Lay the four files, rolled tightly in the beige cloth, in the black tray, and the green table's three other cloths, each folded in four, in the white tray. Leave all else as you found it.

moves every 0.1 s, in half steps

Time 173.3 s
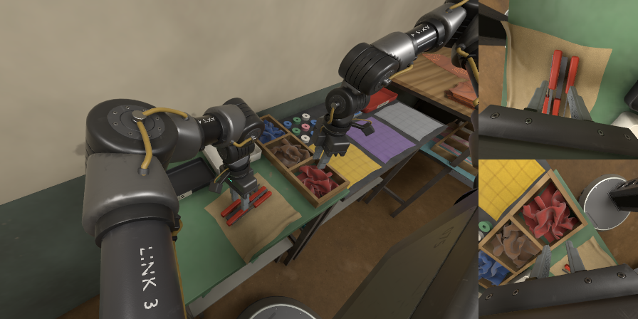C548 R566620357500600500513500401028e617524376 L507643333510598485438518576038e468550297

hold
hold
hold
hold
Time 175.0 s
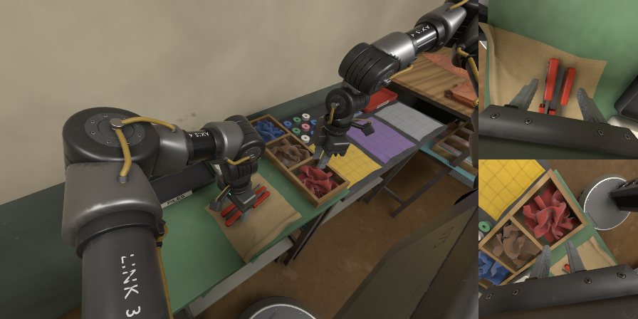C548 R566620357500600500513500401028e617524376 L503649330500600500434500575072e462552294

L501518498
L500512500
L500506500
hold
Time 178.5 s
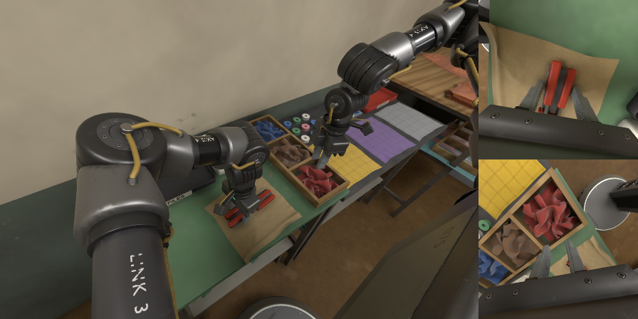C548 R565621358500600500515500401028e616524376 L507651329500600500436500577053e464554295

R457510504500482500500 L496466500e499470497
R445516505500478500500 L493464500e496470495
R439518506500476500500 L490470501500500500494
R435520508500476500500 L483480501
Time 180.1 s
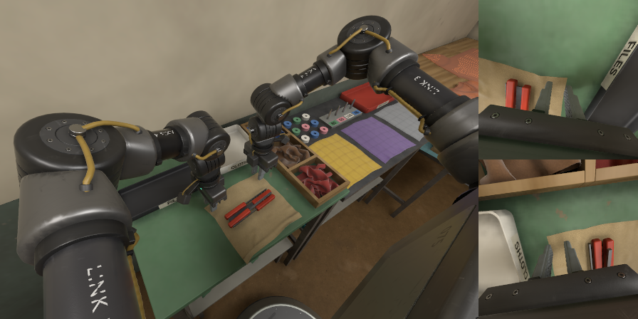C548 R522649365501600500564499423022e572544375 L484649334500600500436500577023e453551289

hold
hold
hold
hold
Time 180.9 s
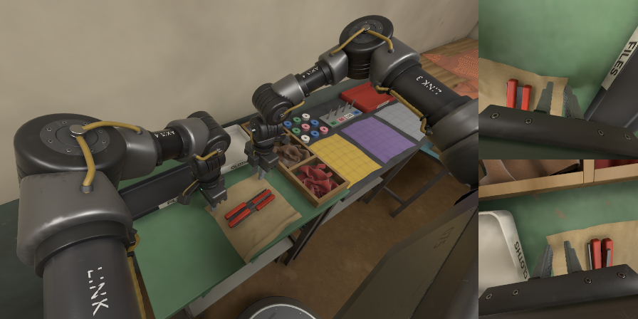C548 R523649365500600500564500423022e572544375 L485649334500600500436500577020e453551289

R501506506 L498506499
R503512507 L497512498
R503514507 L497514498
R504514505 L497512498
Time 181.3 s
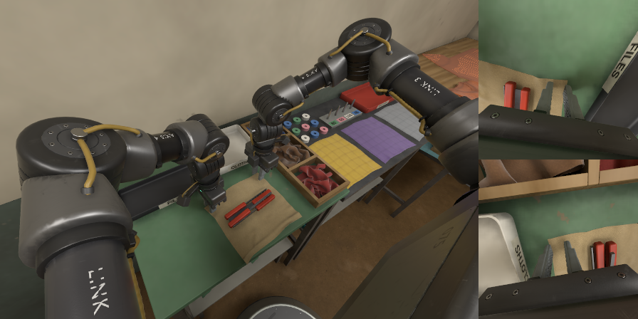C548 R523651367500600500564500423022e572545376 L484651333500600500436500577020e453552289

R504510505 L498510499
hold
hold
hold
hold
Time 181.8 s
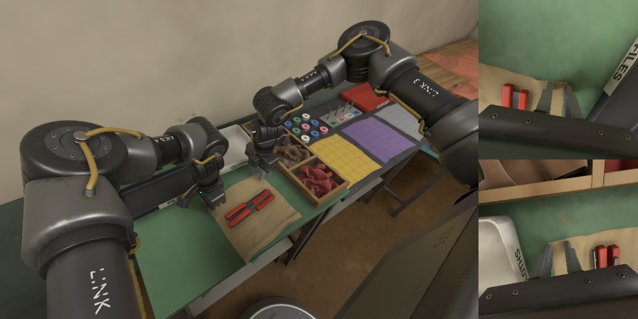C548 R524652367500600500564500423022e573546376 L484652333500600500436500577020e453553289

hold
R500504500 L500502500
R500506500 L500504500
R500506500 L500506500
R500504500500500500497 L500506500
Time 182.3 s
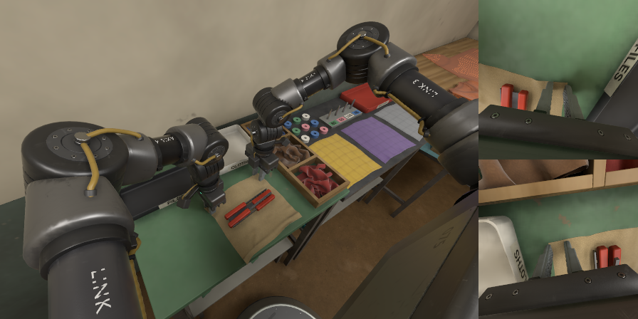C548 R524653367500600500564500423022e573547376 L484653333500600500436500577020e453554289

R500506500 L500506500
hold
hold
R500506500500500500497 L500508500500500500496
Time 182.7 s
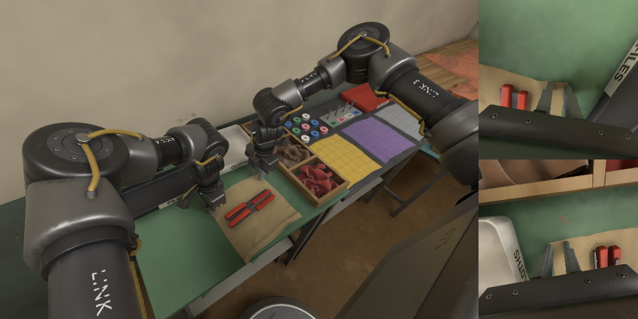C548 R524653367500600500564500423020e573547376 L484653333500600500436500577020e453554289

R501506498 L501506498
R502506497500500500497 L502506497500500500492
R502506497 L502506497
R502506497500500500496 L500506496498500499497
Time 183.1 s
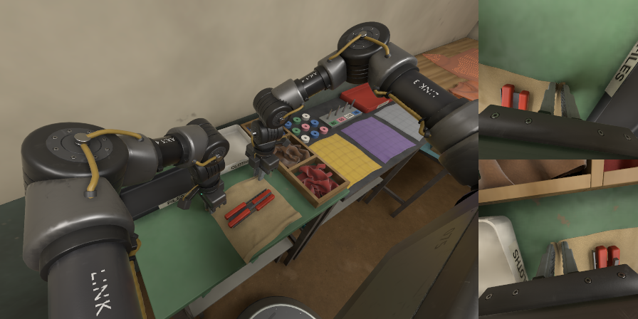C548 R524653367500600500564501423014e573547376 L484653333500600500436500577012e453554289

R502506497 L502506497
R502506497498500499497 L502506497500500500497
R505506496 L503506495
R504506498500500500495
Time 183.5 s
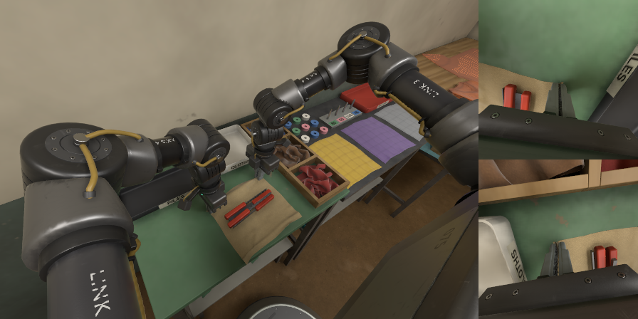C548 R524653366500600500564500423004e573547376 L485653332500600500436500577002e452554289

R505506496 L502506497
L502506497
hold
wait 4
R503504499 L499504497
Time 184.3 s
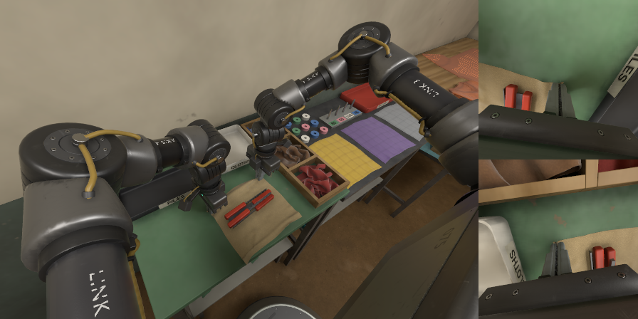C548 R525653366500600500564501423002e573547376 L485653332500600500436500577002e452554289

R503502499499498497500
L499502497498498499500
R500500500 L499500497
R499500502 L499500502
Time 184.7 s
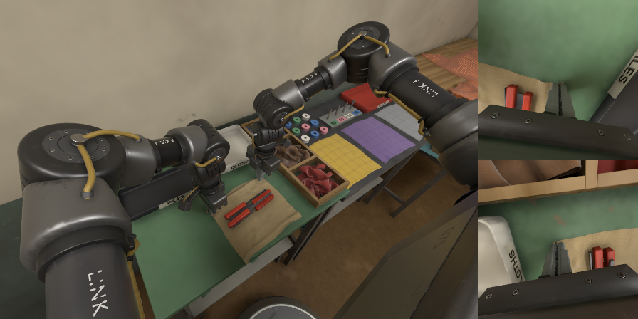C548 R525653366501600500564500424002e573547376 L485653332500600500436501576002e452554289

R498500503 L497500505
R496500507 L494500506
R495500508 L492500509
R494500510500502500500 L490500512500502500500
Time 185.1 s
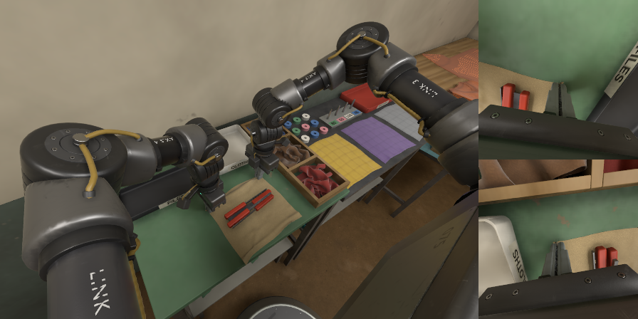C548 R524653367501600500564500423002e572547376 L483653333500600500436501577002e452554289

R492500512 L489500514
R490500512 L488500516
R490500512 L488500516
R490500512500502500500 L489500514
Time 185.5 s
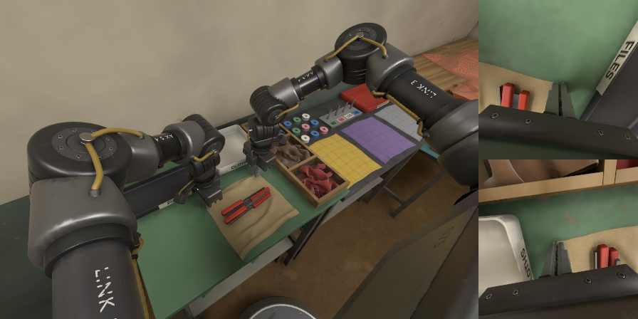C548 R522653370501600500564500423002e571547375 L481653337501600499436501577002e453554290

R492500512 L490500512500502500500
R495500508 L492500509
R497500505
L499500502
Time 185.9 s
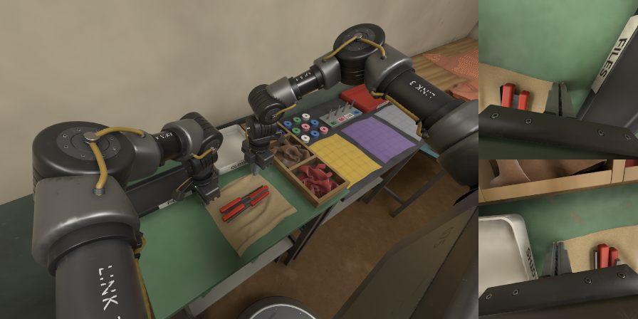C548 R521653371501600500563499423002e570547375 L480653338501600499437501578002e454555290

hold
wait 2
R501494498 L500494500501500503500
R501486498502500504500 L501488498502500504500
R504478498504502505500 L502480497505500503500
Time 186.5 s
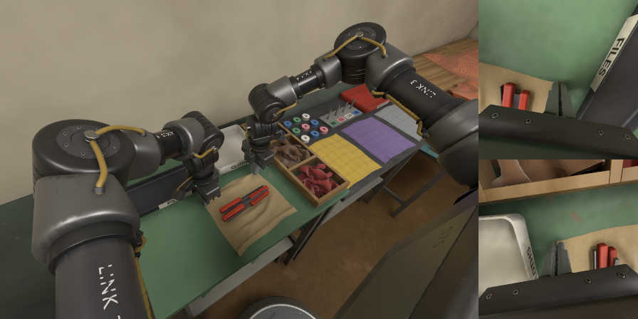C548 R521651371500600501563501422002e571546375 L480651338499600500437499578002e454554290

R505472496506502506500 L502476494507500504500
R504472493507500504500 L504476493508500505500
R504476493507500504500 L504480493508500505500
R507480493506500506500 L504482493506500506500
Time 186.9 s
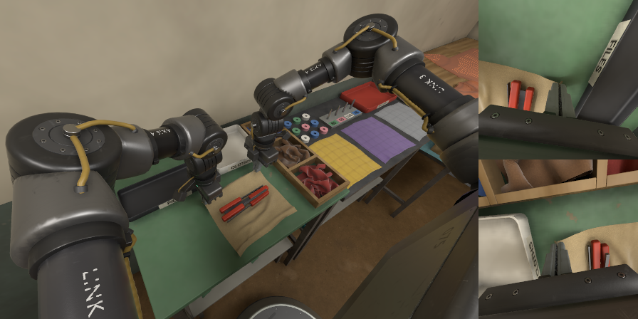C548 R522646370496600505562506422002e575542376 L480647337496600506437493578002e452550288

R509480489506500506500 L505484492506500506500
R512482489507500504500 L509484489507500504500
R513482487508500505500e510480499 L509486487507500504500
R511486486508500505500e512480500 L508488484506500506500
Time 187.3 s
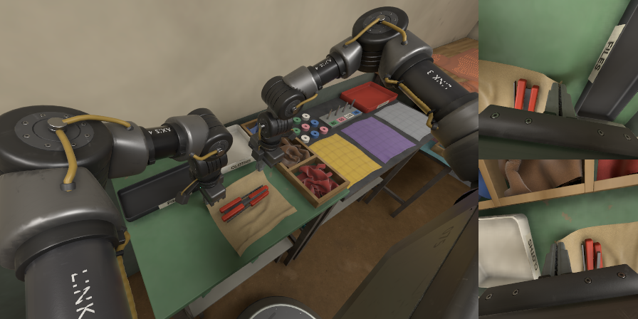C548 R524642368492599510562513423002e578539376 L482643335492599511438487577002e451547287

R511488486508500505500 L510490485507500507500
R512490484507500504500 L510492488507500507500
R514490483507500507500 L510494488508500505500
R514492483507500507500 L510496485508500505500e504486500
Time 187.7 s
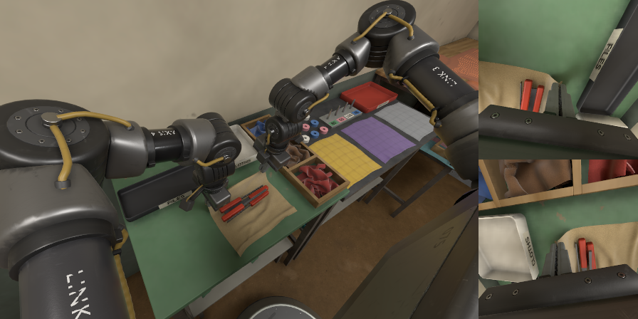C548 R526640364487598516561520424002e580537376 L484642332488598516438480576002e451545287

R514492483508500505500 L511496483507500507500e510486504
R514494483508500505500 L512496484507500507500
R515496484508500505500 L512496484507500507500
R514498485507500507500 L510498485507500507500
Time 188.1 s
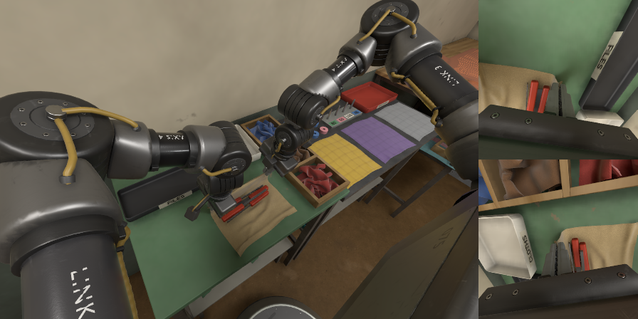C548 R529638361483596522560527425002e580536376 L486641329483596522440472575002e453543288

R512500484508500505500 L510500485507500507500
R512502484508500505500 L511502486508500505500
R512504484508500505500 L509502487507500504500
R512506484508500505500 L509504487506500506500
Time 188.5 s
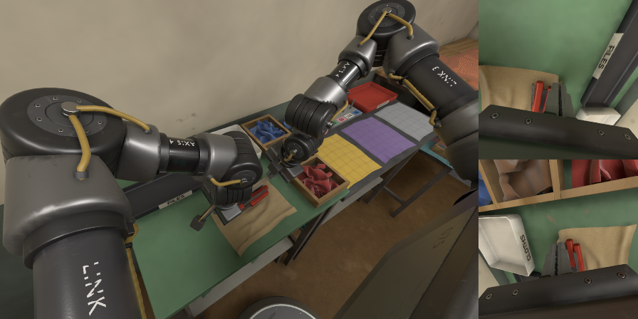C548 R532639357479594527559534427002e578536376 L489641326479594528441465573002e455543290

R511506486508500505500 L509506487507500507500
R510508488507500504500 L510506488507500507500e526496514
R510508488507500504500 L510506488506500506500e531488515
R510508488507500504500 L509506487506500506500e531488515
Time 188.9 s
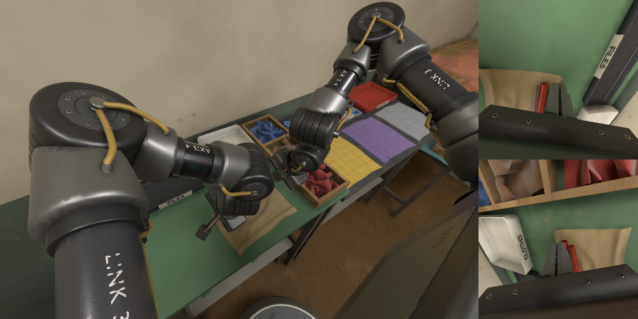C548 R534640354475591532558540429002e573538374 L491642323475591533443459571002e461542292

R510508488507500504500 L509506487507500504500e534492514
R510512488507500504500 L509506487506500506500
R510512488508500505500 L509508487506500506500
R510514488508502505500 L509510487506500506500
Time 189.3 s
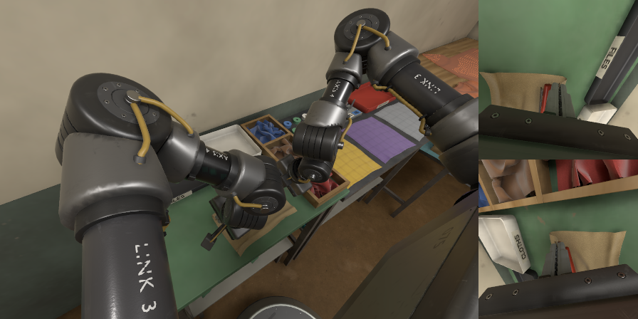C548 R536642352472589537556546431002e566541372 L493644321472588537444453569002e467542295

R509514489508500505500 L509510487506498506500
R509514489507500504500 L508508488507498504500
R508512491504500505500 L509508489507500504500
R504510493505500503500 L507506493
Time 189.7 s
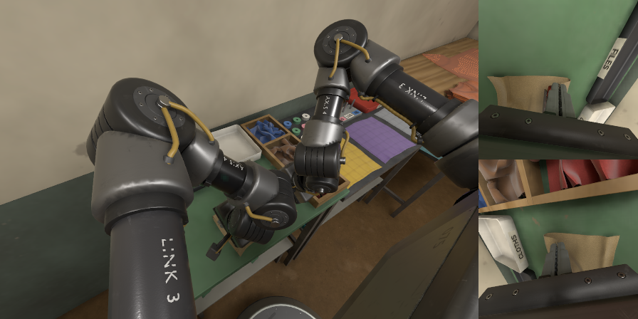C548 R538645350469586540554551433002e557545368 L494645319469586541445449566002e474544298

R503506495503500502500 L503504495502500504500
L500502496
hold
hold
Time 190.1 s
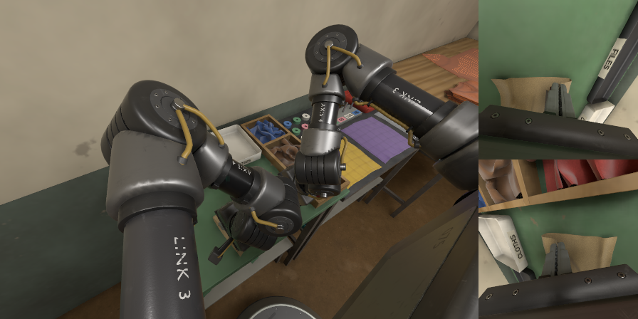C548 R538646349468585542553553434002e553546365 L495646317467585542447447566002e476545299

hold
R503504499 L501504498498500499500
R504508498499500497500 L502508497
R503512495498500496500 L503510495497500498500
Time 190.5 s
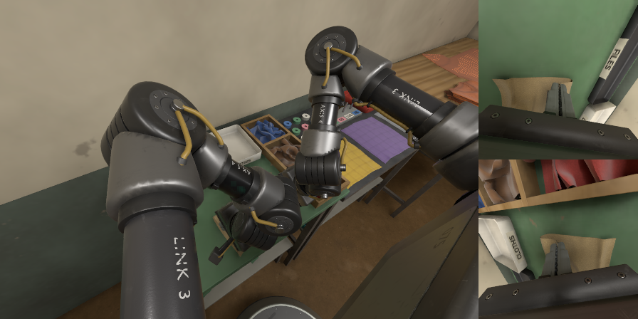C548 R539647349468585541554552434002e553547365 L495647317468585542446447566002e476546299

R502510497498500496510 L503510495495500497505
R503506499497502498505 L502506497496500495500
R502502501497500498508 L501502498498500496507
L500498500
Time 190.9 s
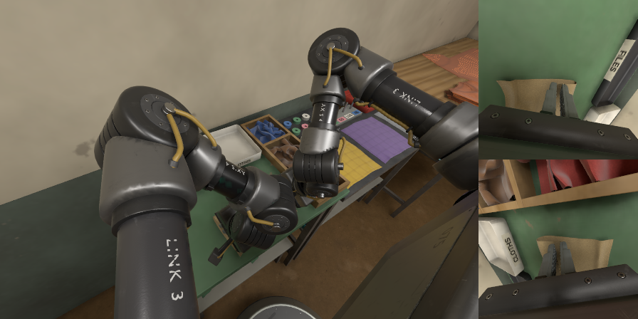C548 R539649348470587540555549432003e556548367 L496649316470587539445451568009e473547298

R499498502498500499511 L499498502498500499506
R497498501 L498498503497500498500
R497498501497500498500
R498498499495500497500 L498498499497500498500
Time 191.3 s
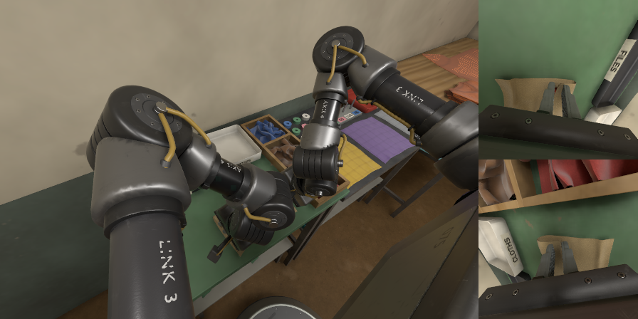C548 R539648348471588538555548432014e559547369 L495648317471588538444452568015e471546298

R503498499495500497500 L502498497495500497500
R505500496494500494500 L506500494493500493500
R507500493491500492503 L508500491491500492503
R508500488488500490500 L508500488489500491500
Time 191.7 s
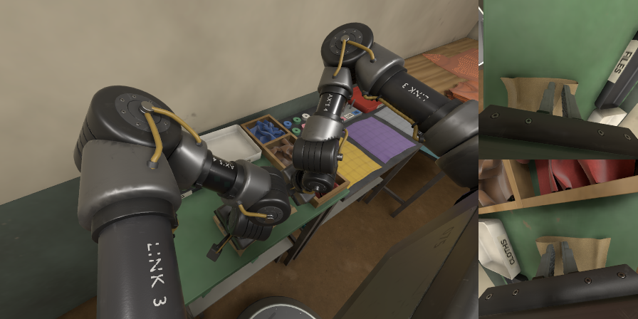C548 R539648348474590535557543430014e563546372 L496648316474590534443457570015e468546296

R510500485487500491500e526490512 L510502485488500490500
R512502484486500489500 L512502484486500489500
R512500484486500489500 L514500483486500489500
R511498483483500489500 L514498483484500488500
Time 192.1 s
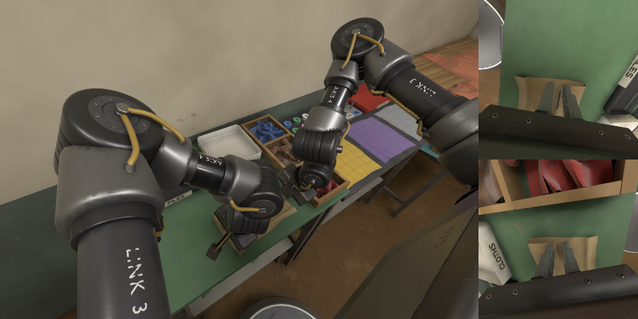C548 R542648345482595525560530426017e568544374 L499648313482595524440470574018e463546294

R514494483484500488500 L516494482484500488500
R515488481483500486503 L519488481483500486503
R514484478481500485500 L517484480481500485500
R512484481483500486500 L515484484483500486500
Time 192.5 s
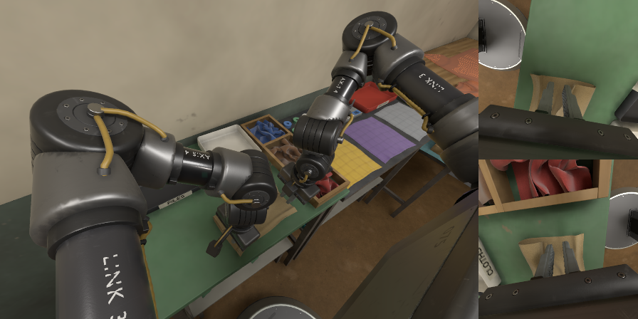C548 R545646341491599512562515423020e574541376 L502646309491599512438485577021e458545292

R509486487488500490500 L513486487488500490500
R504492493493500496500 L507492493
hold
R501500498 L500500500498502499500
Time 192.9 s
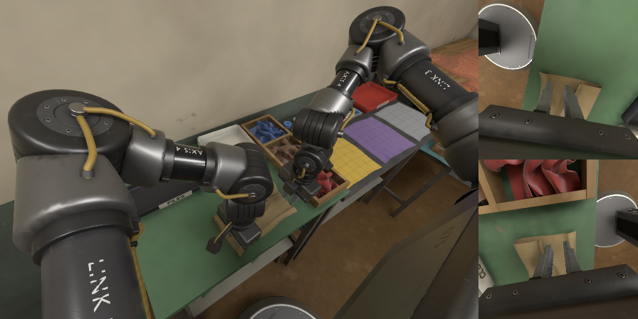C548 R546644339495600506563508422020e576540376 L504644307495600506437492577021e456544290

hold
L498500499500500500500
hold
hold
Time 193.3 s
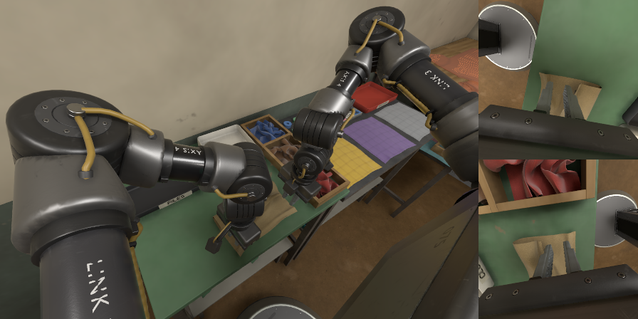C548 R546644339495600506563508422020e576540376 L504644307496600506438493578021e456544290

hold
R477494509496498500515 L498492522499498494517e494492494
R452486519488498500529 L494486546499496490533
R432482525485498502500 L491482566500496486500
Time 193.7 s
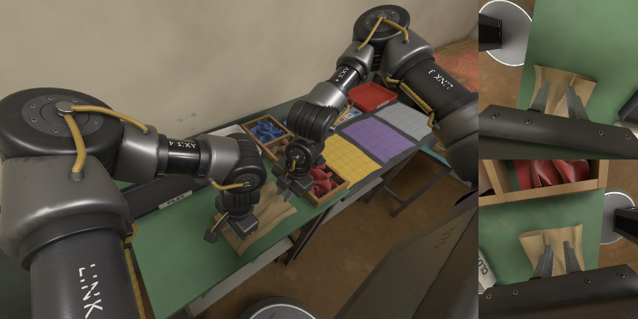C548 R539643341495600501563503423027e578539376 L503642313500600505436496577039e455543289

R426482526485496505532e506490499 L493484571501498484524
R438492522491496504500 L496492559500498488500
R460502515495498504500 L497502541502498494500
R473512509 L502512527
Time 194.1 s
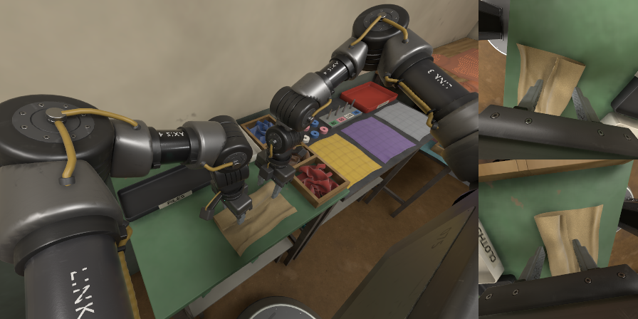C548 R529641345493600494565500424052e577539376 L502641323507600505435501576056e453544288

R479516508 L502516523503500499500
R485516505 L501516517
R491512504499500502500 L500514512
R494506501
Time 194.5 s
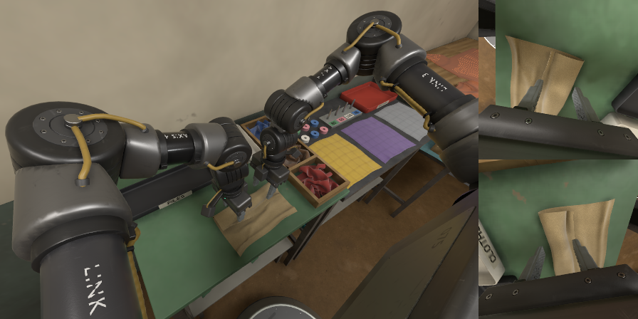C548 R525645347492599494565500424052e575541376 L502645328508600506435501576056e454547290

hold
hold
hold
R500500500500500500497
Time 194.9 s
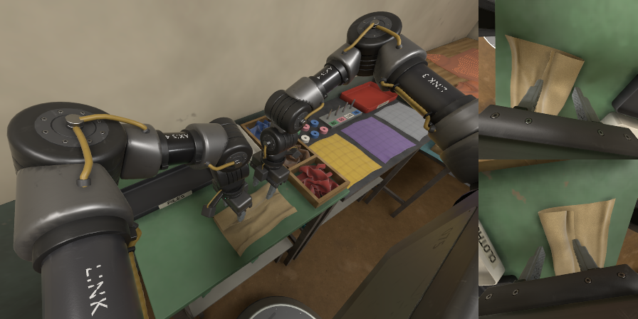C548 R525645346492599494565500424052e575542376 L503645327508600506435500576056e454547290

R500504500 L499504502501500498500
R501506498500500500496 L499506502501500498503
R500510496 L497508501
R500510496 L497510501
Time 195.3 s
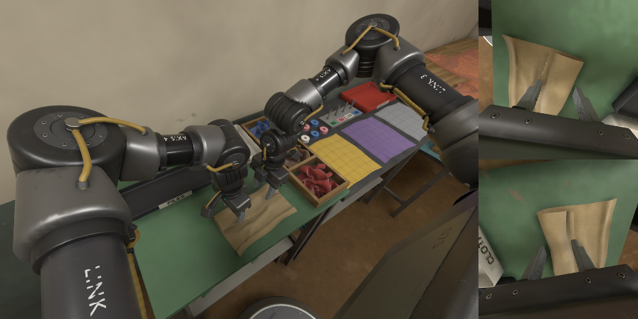C548 R525646346492599494565500424047e575543376 L502646328508599506435501576059e454548289

R501512498 L499512502
R500512500 L500512500
R500512500 L500512500
R500510500 L500512500
